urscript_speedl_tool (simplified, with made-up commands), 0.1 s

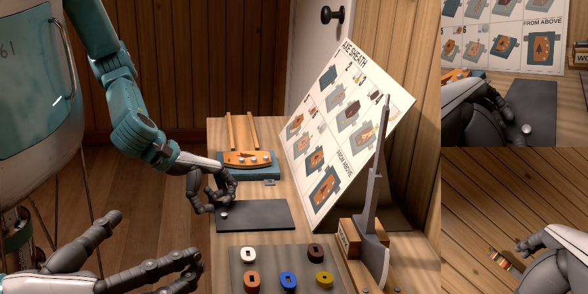R -74 299 387, 65 -9 75, 75 -5 -66, 96, tips 15 -12 123, 21 106 124, 4 106 125. L -5 533 779, 35 84 -42, -76 0 -65, 12, tips 18 -28 106, 17 -67 108, 6 -43 74. Base. Camera 552, 0 45 89, 100 1 0

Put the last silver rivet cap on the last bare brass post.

right: speedl(in_tool([0.000, 0.000, 0.000, 0.00, 0.00, 0.00]), a=5)
right: rq_move(0)
right: set_thumb([0.000, 0.000, 0.000])
right: set_index([0.000, 0.000, 0.000])
right: set_middle([0.000, 0.000, 0.000])
left: speedl(in_tool([0.004, -0.001, 0.065, 0.00, 0.00, 0.00]), a=5)
left: rq_move(222)
left: set_thumb([0.000, 0.000, 0.000])
left: set_index([0.000, 0.000, 0.000])
left: set_middle([0.000, 0.000, 0.000])
set_base([0.000, 0.000, 0.00])
